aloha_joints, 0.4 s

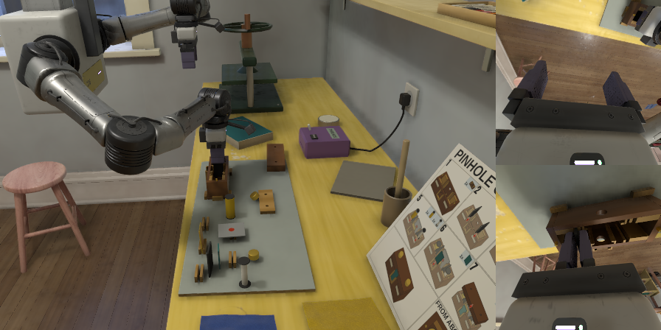R joints 63 47 -76 112 72 -92 64, 468 -214 79, 0 -1 -100, -3 -100 1, 9. L joints 99 17 -79 111 103 -99 97, 395 -9 322, 0 0 -100, 0 -100 0, 94. Torso joints 292. Base. Camera 507 -1302 607, 4 89 -46, 100 -6 -3
[1.733, 0.290, -1.380, 1.944, 1.805, -1.731, 1.688, 1.00, 1.107, 0.822, -1.320, 1.955, 1.249, -1.603, 1.124, 0.09, 0.292, 0.000, 0.000, 0.000]

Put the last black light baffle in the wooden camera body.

[1.733, 0.290, -1.380, 1.944, 1.805, -1.731, 1.688, 1.00, 1.108, 0.822, -1.321, 1.955, 1.249, -1.603, 1.125, 0.25, 0.292, 0.000, 0.000, 0.000]
